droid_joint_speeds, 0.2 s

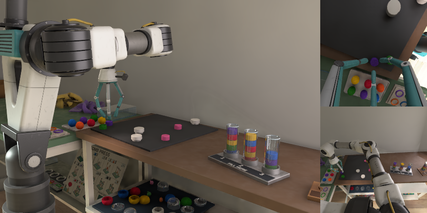R joints 99 -13 -96 66 -84 85 83, 457 270 51, 0 -1 -100, -100 8 0, 42, tips 0 -27 199, 24 14 200, -23 13 199. Torso joints 269. Base. Camera -293 -916 388, 64 73 -21, 75 -66 0

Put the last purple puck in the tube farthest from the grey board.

[0.00, -0.01, -0.01, -0.02, 0.00, 0.00, -0.01, 0.76, 0.000, 0.000, 0.000, 0.000, 0.000, 0.000, 0.000, 0.000, 0.000, 0.000, 0.000, 0.000, 0.00]
